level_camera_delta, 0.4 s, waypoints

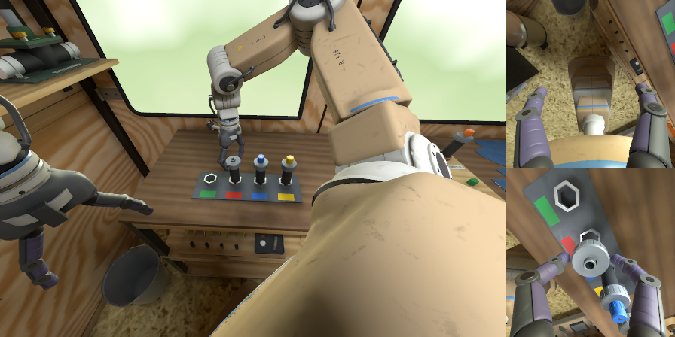R -71 413 445, 0 100 0, 54 0 84, 60, tips 0 -39 146, 0 38 147. L -252 288 115, 0 100 0, 62 0 79, 126, tips 0 75 146, 0 -74 147. Base. Head -52 45. Camera 541, 0 71 70, 100 0 0

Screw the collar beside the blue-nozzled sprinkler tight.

R500499500500489500498t500503500i500498500 L501500500500500500500 B500500500
